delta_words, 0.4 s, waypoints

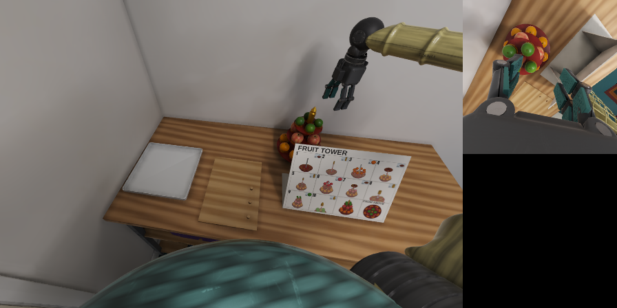R 406 447 654, 0 100 0, 23 0 -97, 69. Base. Head -13 50. Camera 822, 0 76 65, 100 0 0

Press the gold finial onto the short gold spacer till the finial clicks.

R right 51 up 15 near 63 tipaway 0 open 11 B500500501
